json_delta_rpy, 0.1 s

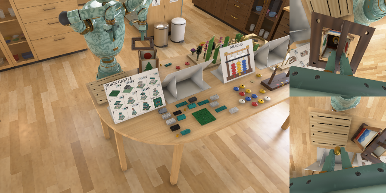R 402 -210 433, 2 0 -100, -1 100 0, 17. L 498 3 382, 0 0 -100, -70 71 0, 13. Base. Camera 1551 -1108 1209, -50 53 -69, 74 67 -2

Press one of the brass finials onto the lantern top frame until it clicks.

{"right": {"grip": 0.00}, "left": {"position": {"x": 3.5, "y": 2.3, "z": -5.0}, "grip": 0.00}}
